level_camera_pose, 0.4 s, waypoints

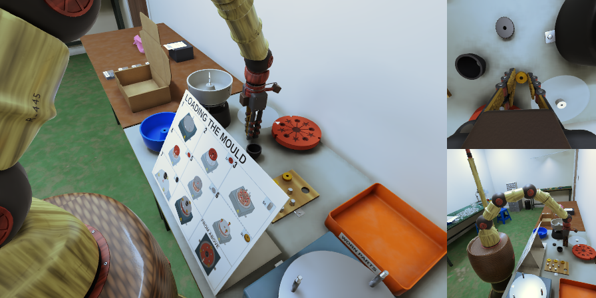R 105 583 717, 0 100 0, -36 0 93, 28. Base. Camera 613, 1 69 73, 100 -1 0
R526646429500600500464500593028 B500500500

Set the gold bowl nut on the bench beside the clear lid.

R526647429500600499464501593000
